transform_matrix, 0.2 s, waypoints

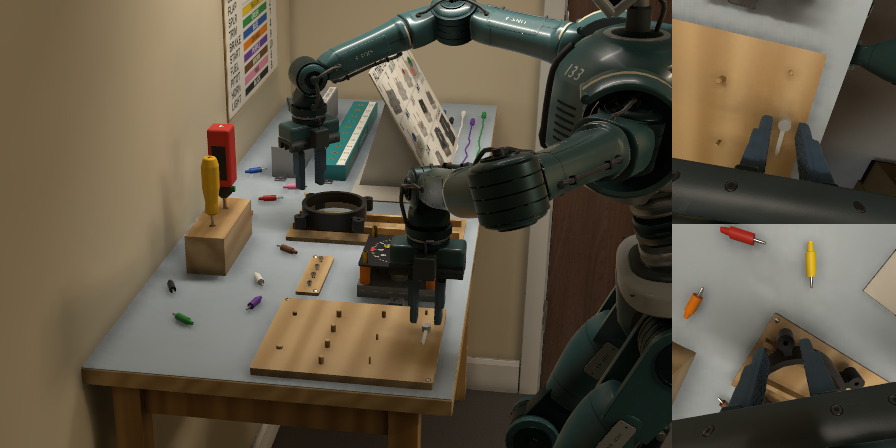R 594 -216 63, 0 -1 -100, -70 -72 1, 34. L 321 240 27, 0 0 -100, -100 2 0, 26. Base. Camera 181 1768 809, 17 -91 -38, -98 -18 -1
right matrix: 0.716 -0.698 -0.003 0.594 -0.698 -0.716 -0.008 -0.216 0.003 0.008 -1.000 0.063; gripper: 0.034
left matrix: -0.017 -1.000 -0.001 0.321 -1.000 0.017 -0.002 0.240 0.002 0.001 -1.000 0.027; gripper: 0.026
base: 0.000 0.000 0.000

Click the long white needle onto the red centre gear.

right matrix: 0.721 -0.693 -0.005 0.594 -0.693 -0.721 -0.006 -0.216 0.001 0.008 -1.000 0.063
left matrix: -0.011 -1.000 0.001 0.321 -1.000 0.011 0.000 0.240 0.000 -0.001 -1.000 0.015
